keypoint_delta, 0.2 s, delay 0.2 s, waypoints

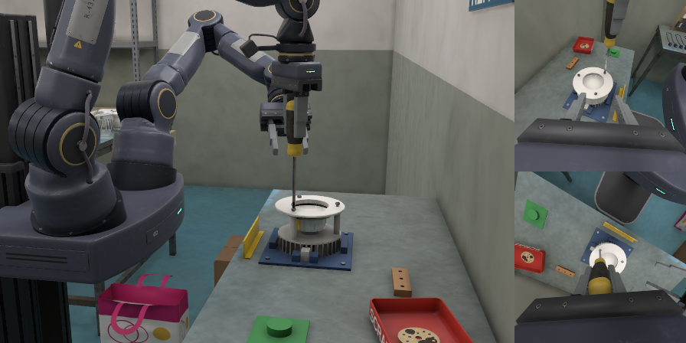R 68 168 993, 0 100 0, -38 0 92, 29. L 69 234 1148, 7 57 -82, -100 0 -9, 52. Base. Camera 415, 0 24 97, 100 0 0

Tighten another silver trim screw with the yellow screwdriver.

R500494500491501528509501473 L500499500500501500500500500 B500500500
